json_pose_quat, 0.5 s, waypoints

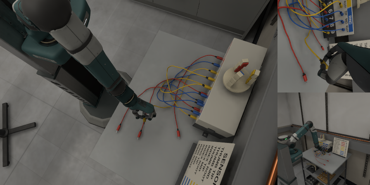R 511 -195 100, 5 -50 -87, 96 25 -9, 0, tips 17 36 105, 19 57 108, 7 45 62. Base. Camera 642 -305 945, -22 25 -94, 94 33 -13
{"arm": {"position": [0.511, -0.195, 0.100], "rotation": [0.175, 0.582, 0.771, -0.190], "gripper": 0.000, "thumb": [0.017, 0.036, 0.105], "index": [0.019, 0.057, 0.108], "middle": [0.007, 0.045, 0.062]}, "base": [0.000, 0.000, 0.000]}

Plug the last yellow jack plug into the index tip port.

{"arm": {"position": [0.467, -0.090, 0.129], "rotation": [0.179, 0.449, 0.850, -0.209], "thumb": [0.020, 0.054, 0.094], "index": [0.022, 0.039, 0.095], "middle": [0.007, 0.045, 0.063]}}
